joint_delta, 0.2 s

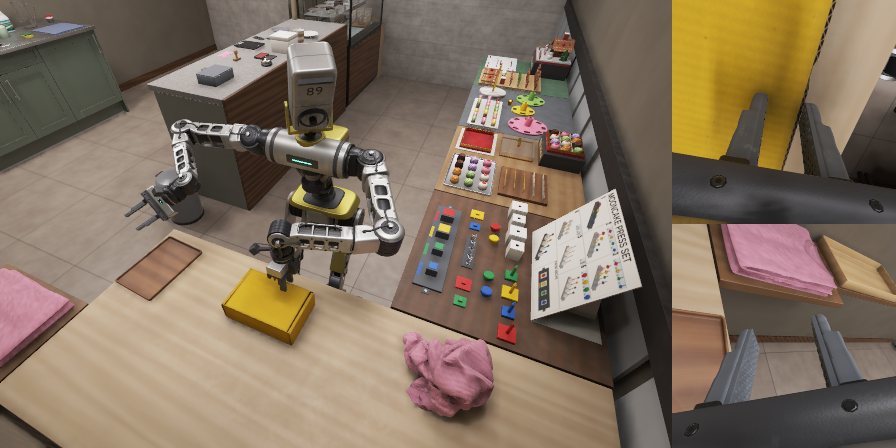R joints 51 86 -62 130 10 -77 45, 463 -447 1030, 77 -54 -35, -17 -69 70, 44. L joints 83 30 -83 101 83 -94 -22, 439 93 938, 4 0 -100, -100 4 -4, 28. Torso joints 403. Base. Camera 957 467 1780, -67 -27 -69, -38 93 0

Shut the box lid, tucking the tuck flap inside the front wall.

R500582512499533503444500 L490485500452524493470501 B500500500
